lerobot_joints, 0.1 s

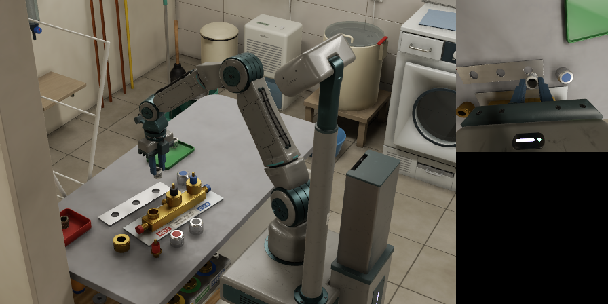R joints 19 32 20 99 -13 51 17, 577 -38 91, 0 0 -100, -18 -98 0, 25. Torso joints 511. Base. Camera -638 1404 1387, 46 -70 -55, -84 -55 0
{"j1.pos": 19.3, "j2.pos": 32.0, "j3.pos": 20.2, "j4.pos": 99.1, "j5.pos": -13.2, "j6.pos": 51.4, "j7.pos": 16.5, "grip.pos": 23, "t1.pos": 511.5, "forward.pos": 0.0, "left.pos": 0.0, "turn_left.pos": 0.0}

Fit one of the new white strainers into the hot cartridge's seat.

{"j1.pos": 15.5, "j2.pos": 27.5, "j3.pos": 21.1, "j4.pos": 105.6, "j5.pos": -12.1, "j6.pos": 49.5, "j7.pos": 21.4, "grip.pos": 20, "t1.pos": 511.4, "forward.pos": 0.0, "left.pos": 0.0, "turn_left.pos": 0.0}
